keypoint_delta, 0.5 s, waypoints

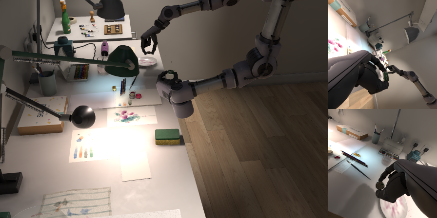R -86 764 1832, 1 97 -25, -100 -1 -7, 12, tips 15 28 124, 22 65 126, 5 45 62, -12 43 56, -28 40 51. L 21 693 1419, 30 -17 94, 93 -18 -33, 11, tips 14 -29 124, 22 -65 125, 5 -45 63, -12 -43 56, -28 -40 51. Base. Camera 870, -1 52 85, 100 1 0

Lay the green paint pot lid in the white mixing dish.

R484553577480501503503503516t504517495i499484494m500500500r500500500l500500500 L500500500489502503510498496t503483495i499516494m500500500r500501500l500500500 B500500500
